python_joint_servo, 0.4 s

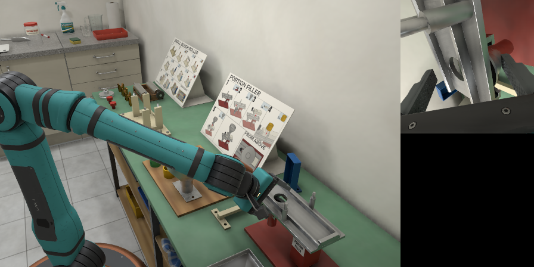R joints 15 -10 120 48 39 -159, 669 -52 137, 69 30 -66, -61 -26 -75, 90. Camera 431 -729 755, 4 86 -50, 100 -5 -1
arm.servo_j([0.257, -0.180, 2.103, 0.844, 0.678, -2.770])
arm.gripper.move(0.090)

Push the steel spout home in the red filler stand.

arm.servo_j([0.232, -0.153, 2.079, 0.840, 0.659, -2.753])
